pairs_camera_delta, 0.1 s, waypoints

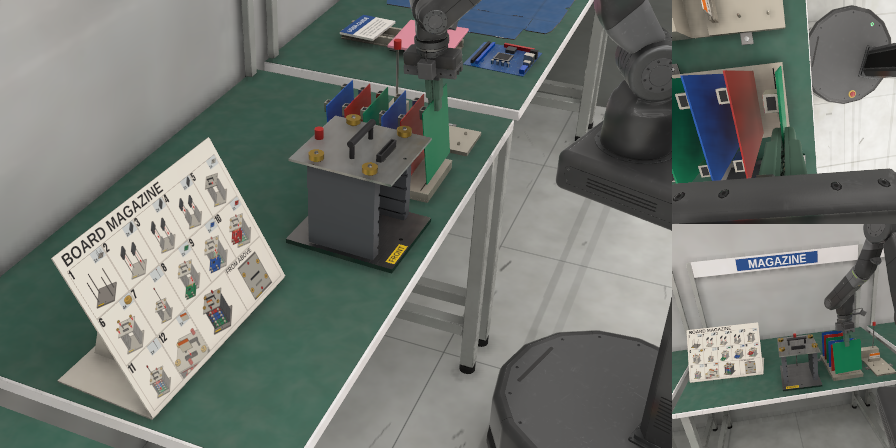R 206 -249 2017, 10 82 56, 90 17 -41, 1. Base. Camera 1906, 0 -83 -55

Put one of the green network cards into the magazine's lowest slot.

position x=+33 y=+19 z=-52 rotation rx=+15.0 ry=+9.1 rz=-5.7 grip=-1 | base forward=+0 left=+0 turn_left=+0.0
